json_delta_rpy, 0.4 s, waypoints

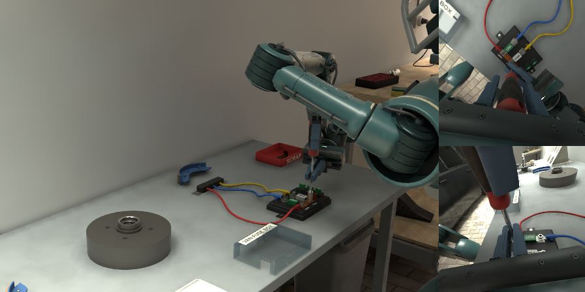R 376 4 101, -18 94 -30, 98 19 0, 6. L 377 1 194, 0 0 -100, 56 -83 0, 46. Base. Camera -339 1278 652, 60 -74 -31, -77 -64 2

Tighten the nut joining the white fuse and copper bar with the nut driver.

{"right": {"position": {"x": 0.3, "y": -0.5, "z": 0.5}, "rotation": {"roll": 0.4, "pitch": -0.4, "yaw": -0.6}}, "left": {"position": {"x": -0.6, "y": 0.3, "z": 0.6}, "rotation": {"roll": -0.1, "pitch": 0.1, "yaw": 47.4}, "grip": 0.05}, "base": {"forward": -0.1, "left": 0.0, "turn_left": 0.0}}
